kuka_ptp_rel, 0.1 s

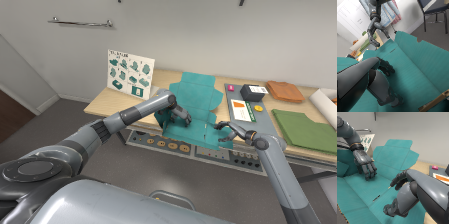R joints -7 35 -7 120 63 -55 8, 497 -179 861, -2 58 -82, 95 28 17, 54, tips 16 11 123, 27 82 125, 6 82 125, -16 82 121. L joints 38 34 -43 91 78 -70 -49, 546 45 818, 1 0 -100, 3 100 0, 67, tips 17 -5 124, 27 -88 125, 6 -88 124, -16 -89 121. Torso joints 656. Base. Camera 121 18 1408, 64 16 -75, 24 -97 0

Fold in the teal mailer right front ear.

R: PTP_REL {A1 -2.17, A2 0.55, A3 0.74, A4 1.37, A5 0.83, A6 2.05, A7 -4.62}
R: GRIP(53.4)
L: GRIP(65.8)
